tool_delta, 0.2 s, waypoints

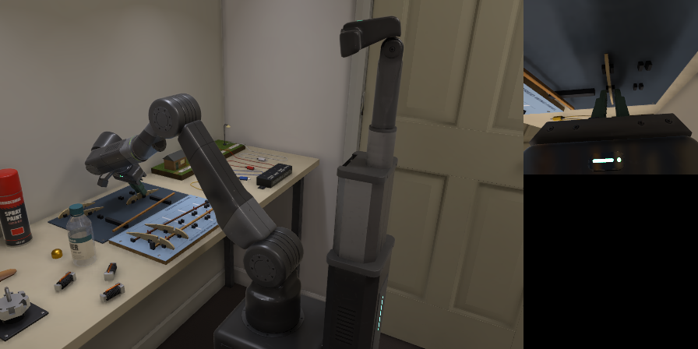R -420 590 1333, 25 87 43, -87 0 50, 13. Base. Camera 617, 0 37 93, 100 -1 0

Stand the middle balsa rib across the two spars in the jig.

R501499502500500501500 B500500500
